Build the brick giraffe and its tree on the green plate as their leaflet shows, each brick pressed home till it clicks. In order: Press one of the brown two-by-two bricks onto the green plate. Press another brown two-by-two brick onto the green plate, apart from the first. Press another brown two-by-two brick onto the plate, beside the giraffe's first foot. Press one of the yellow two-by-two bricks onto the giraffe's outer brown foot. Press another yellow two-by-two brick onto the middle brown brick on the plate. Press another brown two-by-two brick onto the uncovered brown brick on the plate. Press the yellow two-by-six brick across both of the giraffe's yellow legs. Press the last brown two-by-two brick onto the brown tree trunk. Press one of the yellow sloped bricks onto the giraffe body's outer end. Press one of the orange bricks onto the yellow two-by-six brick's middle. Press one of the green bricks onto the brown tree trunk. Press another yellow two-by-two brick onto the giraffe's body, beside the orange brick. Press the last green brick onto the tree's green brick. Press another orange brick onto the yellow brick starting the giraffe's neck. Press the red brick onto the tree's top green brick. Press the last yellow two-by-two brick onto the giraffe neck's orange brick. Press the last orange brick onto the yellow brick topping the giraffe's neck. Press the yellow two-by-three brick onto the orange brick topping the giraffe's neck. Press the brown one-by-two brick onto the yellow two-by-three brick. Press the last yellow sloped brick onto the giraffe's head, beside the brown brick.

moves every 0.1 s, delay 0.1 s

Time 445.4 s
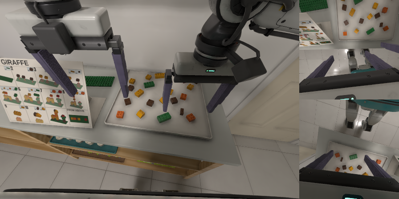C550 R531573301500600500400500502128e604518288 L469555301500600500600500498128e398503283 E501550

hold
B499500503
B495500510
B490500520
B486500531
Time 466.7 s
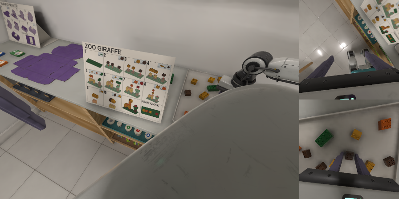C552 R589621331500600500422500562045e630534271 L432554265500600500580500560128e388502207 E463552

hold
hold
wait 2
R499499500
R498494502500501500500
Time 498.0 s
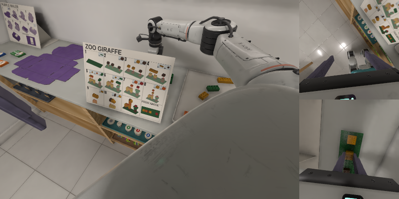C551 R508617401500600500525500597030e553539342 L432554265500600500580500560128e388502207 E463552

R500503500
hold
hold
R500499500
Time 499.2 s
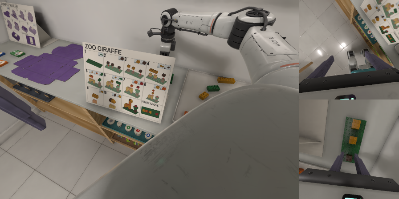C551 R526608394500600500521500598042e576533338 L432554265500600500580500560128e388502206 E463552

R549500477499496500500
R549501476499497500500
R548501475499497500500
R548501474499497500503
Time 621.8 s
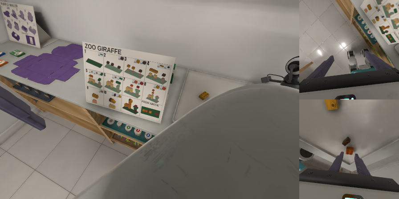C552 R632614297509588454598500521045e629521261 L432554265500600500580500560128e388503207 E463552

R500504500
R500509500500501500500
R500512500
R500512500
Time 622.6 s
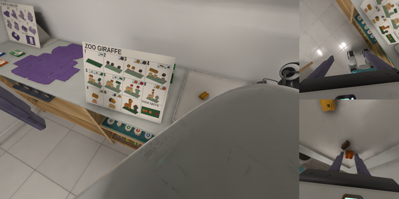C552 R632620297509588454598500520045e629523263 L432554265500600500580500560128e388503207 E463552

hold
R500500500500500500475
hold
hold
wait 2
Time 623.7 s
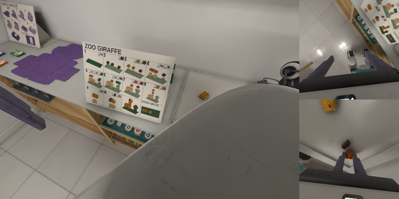C552 R632618297509588454598500520030e629522263 L432554265500600500580500560128e388503207 E463552

R471474515500512500500
R461475520499516500500
R456478523499518500500
R455482525500518501500e497495526
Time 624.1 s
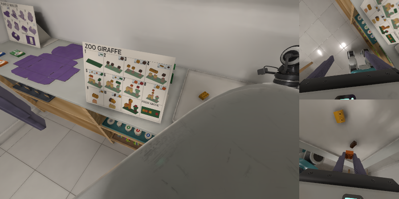C551 R620607304502588453600500503030e629522265 L432554265500600500580500560128e388503207 E463552

R455485526500519501500e497497525
R455487527500519501500e498504523
R456488528500519501500e498507522
R457489528500519500500e496507525
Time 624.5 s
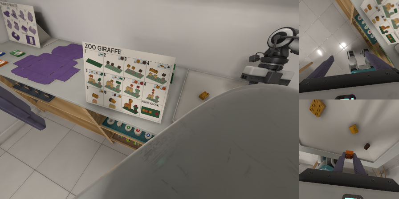C552 R600600315488588454597500475030e628521276 L432554265500600500580500560128e388503207 E463552

R457489529500518500500e495506525
R458490530500518500500e495507523
R458491531501519501500e494509523
R458491532501519501500
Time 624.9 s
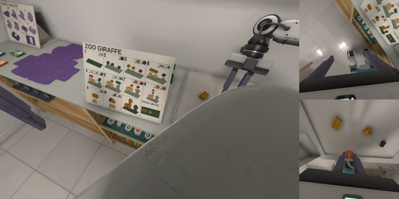C552 R582595328477588459586499449030e626524287 L432554265500600500580500560128e388503207 E463552

R459491532500519500500
R460492532500519500500
R461492534501519501500
R461492534501518501500
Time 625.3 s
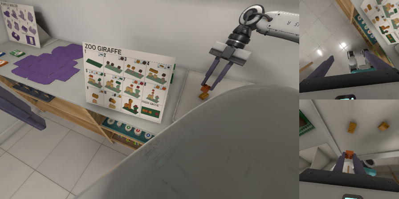C552 R563591342466588467569499427030e622528298 L432554265500600500580500560128e388503207 E463552

R462493534500518500500
R462494536500519500500
R463494537501519500500
R464494537501519500500
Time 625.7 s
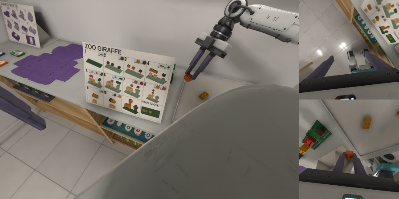C552 R546588357458588478546499411030e616532309 L432554265500600500580500560128e388503207 E463552

R464495537501519500500
R465496537501518500500
R466496539501518501500
R467498539500519501500e475506522
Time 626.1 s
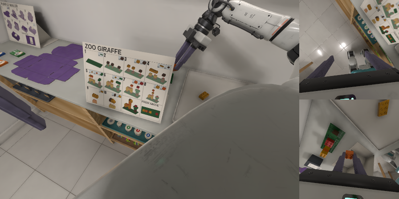C552 R531586373454588490520500402030e606536320 L432554265500600500580500560128e388503207 E463552

R467499539501519500500e473503521
R469500539501518499500
R473502535501516500500
R478505530501514500500
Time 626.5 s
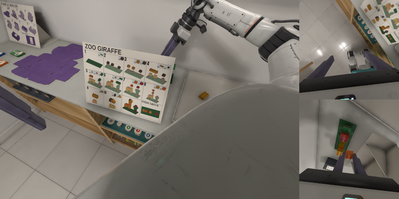C551 R516585390453588503492499400030e594539330 L432554265500600500580500560128e388503207 E463552

R484507523501511500500
R490508514501506500500
R496507507501503500500
hold
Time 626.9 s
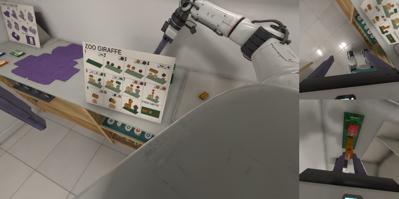C552 R509588400454588511476500403030e585540334 L432554265500600500580500560128e388503207 E463552

hold
hold
R500501500
hold
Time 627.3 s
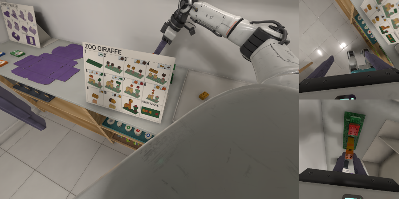C551 R508589401454588512475500403030e585541334 L432554265500600500580500560128e388503207 E463552

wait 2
R500501499
R500502499499500499500
R501503500
R500504500
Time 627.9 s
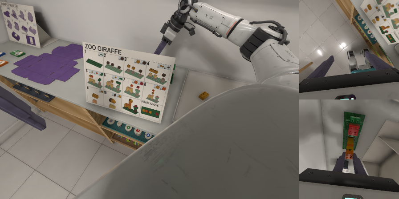C551 R508589400455589511475500403030e585541334 L432554265500600500580500560128e388503207 E463552

R500507500
R500510500
R500514500
R500517500
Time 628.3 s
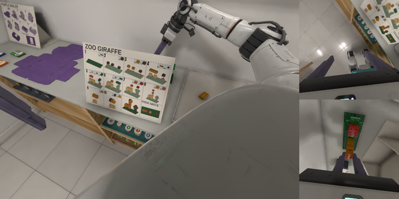C551 R508590401454588512475500403030e585541335 L432554265500600500580500560128e388503207 E463552

R500518500
hold
hold
R500509500
R500502500
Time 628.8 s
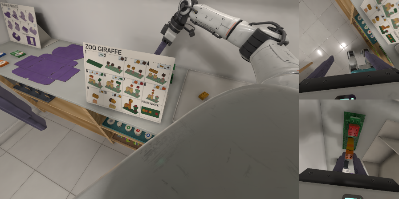C551 R508590401454588512475500403030e585541335 L432554265500600500580500560128e388503208 E463552

R500499500
R500497500
hold
R499498500
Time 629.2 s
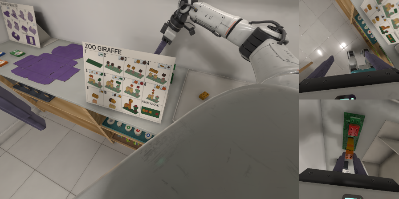C552 R509589400455589511475500403030e585541334 L432554265500600500580500560128e388503207 E463552

hold
hold
hold
R501501499
R501501499500500501500
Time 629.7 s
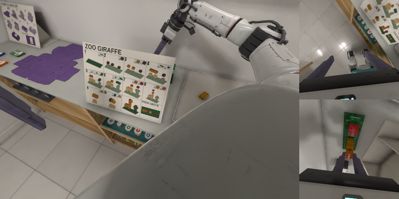C551 R508589400455589511475500403030e584541334 L432554265500600500580500560128e388503207 E463552

R501503500
R500505500
R500507500
R500508500
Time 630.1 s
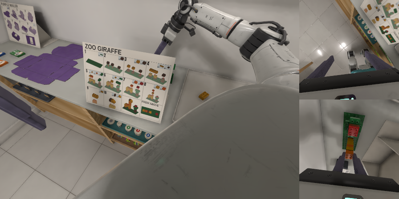C551 R509590400454588511475499403030e585541334 L432554265500600500580500560128e388503207 E463552

R500512500
R500515500
R500513500
hold
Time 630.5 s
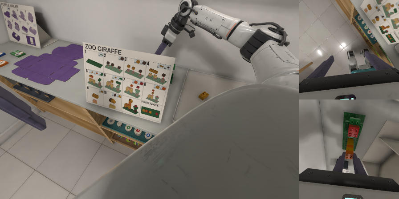C551 R509591401453588512475500403030e586542334 L432554265500600500580500560128e388503207 E463552

hold
R500508500
R500504500499500498512
R500503500
hold
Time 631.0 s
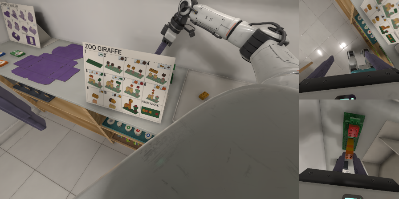C551 R509591400454588511475499403030e585541334 L432554265500600500580500561128e388503207 E463552

R500501500500500500500
R501499499
R503493499500499500500
R507489498500498499500
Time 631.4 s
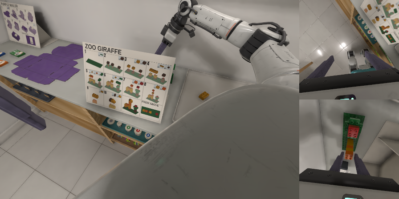C551 R509591400455588511475499403042e585541334 L432554265500600500580500560128e388503207 E463552

R520488494500494497500
R533491489499489494500
R543496485499486492500
R548502481499485492500
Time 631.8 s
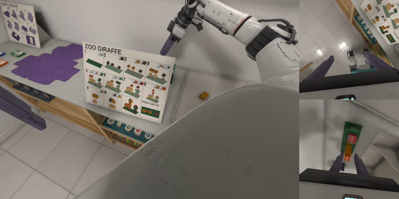C551 R519587397459591505487500401042e588539333 L432554265500600500580500560128e388503207 E463552

R549507478499484491500
R548510475500484491503
R547513473500484491500
R546514471501484491500
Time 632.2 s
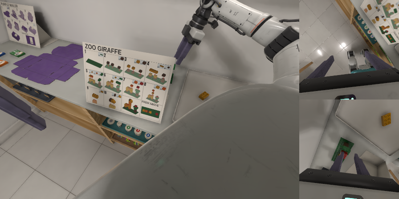C552 R541590387471596497511500401042e598538327 L432554265500600500580500560128e388503207 E463552

R543516469501484491500
R541517468502484491500
R539519467502485492500
R537520466502485492500e525490469
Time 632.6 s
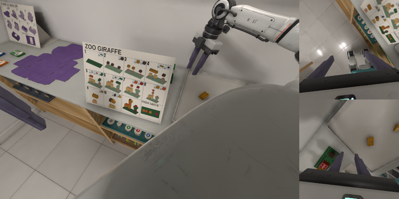C552 R560597373485599495534501406045e610535316 L432554265500600500580500561128e388503207 E463552

R533522465503485493500e522491469
R529523466503486493500
R523523471503489495500
R517522478502492496500
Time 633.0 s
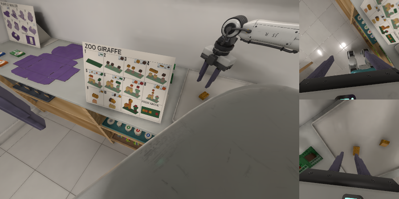C551 R573607358496600498554500416045e620530302 L432554265500600500580500560128e388503207 E463552

R511518486501495497500
R506514493500497499500
R502509497
R501506499500500500500
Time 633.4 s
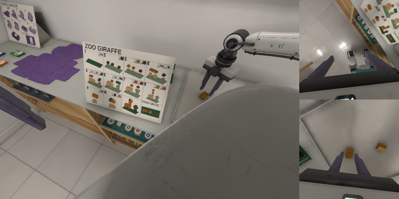C552 R578614353499600500560500420045e623527296 L432554265500600500580500560128e388503207 E463552

hold
hold
hold
R499504500
R499509499
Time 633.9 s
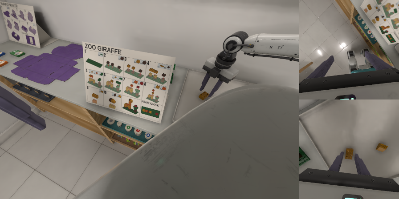C551 R578615353499600500559500420045e623527296 L432554265500600500580500560128e388503207 E463552

R500512499
R500512500
R500510500
R500506500
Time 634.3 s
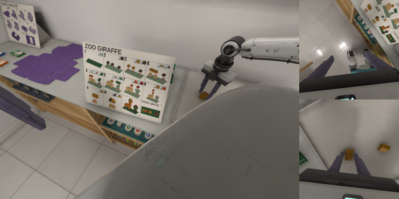C551 R578620353500600500559500420045e622527298 L432554265500600500580500560128e388503207 E463552

R500503500
hold
hold
R500499500500500500475
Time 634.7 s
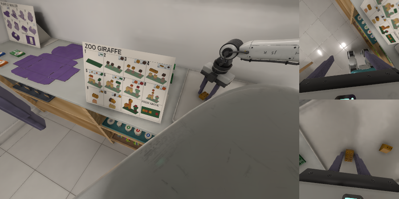C552 R578621353500600500559500420045e622527298 L432554265500600500580500560128e388503207 E463552

hold
hold
hold
hold
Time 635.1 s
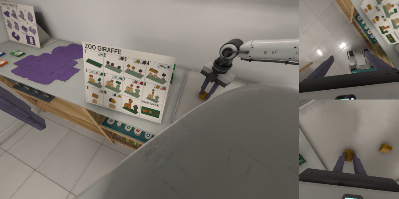C551 R578621353500600500559500420031e622527298 L432554265500600500580500560128e388503207 E463552

R498494501500501500500
R495486504500502500500
R487478509500505500500
R478472515500508500500
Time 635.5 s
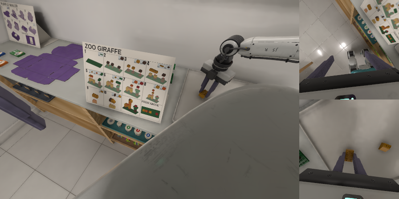C551 R576617354500600500557500418030e622527298 L432554265500600500580500560128e388503207 E463552

R471469521500511499500
R465470525500513500500
R462472527500514500500
R461473528500515500500
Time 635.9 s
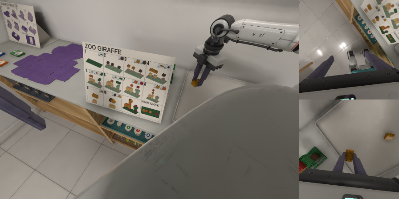C552 R562604363499600500542500409030e617532308 L432554265500600500580500560128e388503207 E463552

R460475529500515500500
R459477528500515500500e463508536
R458478529501516500500e459504533
R458479530501516500500e455502531
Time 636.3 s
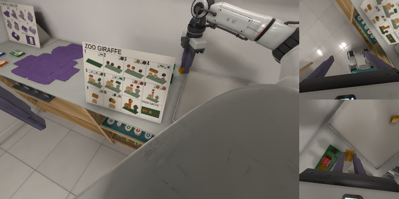C552 R545593376499600499520499402030e602537324 L432554265500600500580500560128e388503207 E463552

R458482530501516500500e452500528
R458483530501516500500e449495525
R458486530501516500500
R459489529501515500500
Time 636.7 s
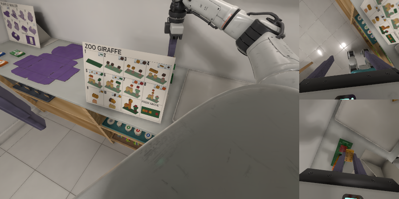C552 R526585389500600499496499400030e581537336 L432554265500600500580500560128e388503207 E463552

R464495526501513500500
R471501521502511500500
R482506514502507500500
R491509509501503500500
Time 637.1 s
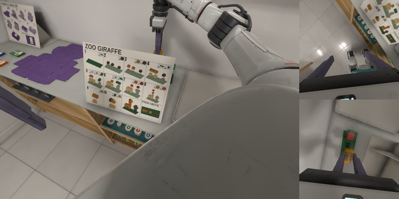C552 R512583398500600499477499403030e559534341 L432554265500600500580500560128e388503207 E463552

R497507504
hold
hold
hold
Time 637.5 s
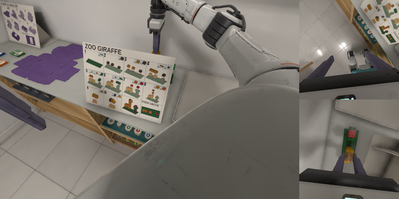C552 R510586400500600500476500403030e555534341 L432554265500600500580500560128e388503207 E463552

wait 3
R500501501500501499500
R499501501
R499503500
R500504500
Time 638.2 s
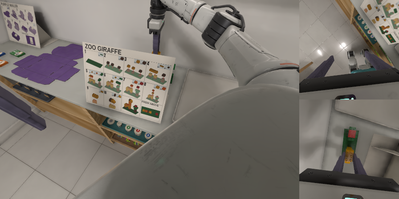C552 R510586400501600500475500403030e554534341 L432554265500600500580500561128e388503207 E463552

R500507500
R499510501
R499514501
R498516501
